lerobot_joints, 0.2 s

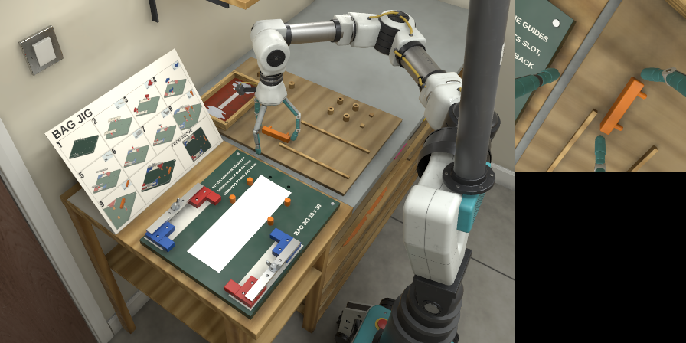R joints 105 49 -86 97 -88 96 -42, 574 -187 37, 0 0 -100, 1 -100 0, 117, tips 0 -65 200, 56 32 200, -56 32 200. Torso joints 195. Base. Camera 56 705 1004, 36 -57 -73, -85 -53 -1
{"j1.pos": 104.6, "j2.pos": 48.6, "j3.pos": -86.2, "j4.pos": 96.8, "j5.pos": -87.8, "j6.pos": 95.6, "j7.pos": -42.3, "grip.pos": 67, "thumb_x.pos": 0.0, "thumb_y.pos": -64.9, "thumb_z.pos": 199.5, "index_x.pos": 56.1, "index_y.pos": 32.1, "index_z.pos": 199.7, "middle_x.pos": -56.2, "middle_y.pos": 32.3, "middle_z.pos": 199.7, "t1.pos": 194.6, "forward.pos": 0.0, "left.pos": 0.0, "turn_left.pos": 0.0}

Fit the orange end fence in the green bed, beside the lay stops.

{"j1.pos": 103.6, "j2.pos": 48.8, "j3.pos": -86.5, "j4.pos": 96.9, "j5.pos": -88.6, "j6.pos": 94.6, "j7.pos": -42.4, "grip.pos": 67, "thumb_x.pos": 0.0, "thumb_y.pos": -65.3, "thumb_z.pos": 199.5, "index_x.pos": 56.4, "index_y.pos": 32.2, "index_z.pos": 199.7, "middle_x.pos": -56.6, "middle_y.pos": 32.4, "middle_z.pos": 199.7, "t1.pos": 194.6, "forward.pos": 0.0, "left.pos": -0.1, "turn_left.pos": 0.0}
